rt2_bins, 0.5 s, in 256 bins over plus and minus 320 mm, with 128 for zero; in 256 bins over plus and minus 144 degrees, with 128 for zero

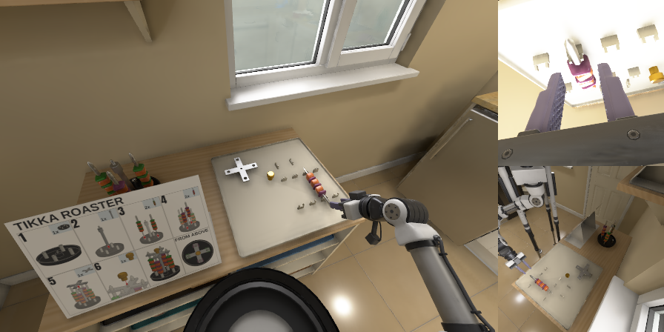R 645 -243 85, 56 30 -77, -45 89 3, 34. Base. Head 8 47. Camera 249 11 656, 67 10 -73, 14 -99 0

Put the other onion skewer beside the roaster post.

0 128 125 126 127 127 128 176 128 128 128 128 128
